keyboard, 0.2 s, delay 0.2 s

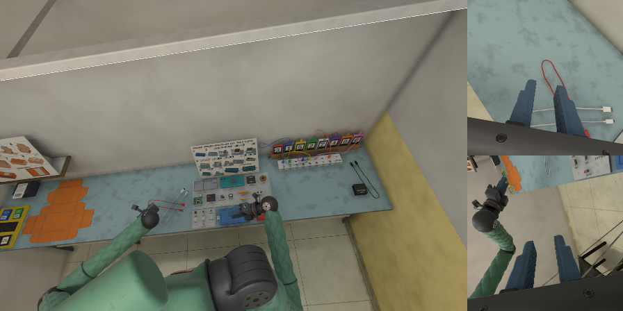R -137 1129 314, -90 43 -9, 44 90 -8, 24. L -646 1199 387, -51 71 49, 69 0 72, 24. Base. Camera 1422, -10 85 51, 99 11 0

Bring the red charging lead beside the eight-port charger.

B -1 10 1.0
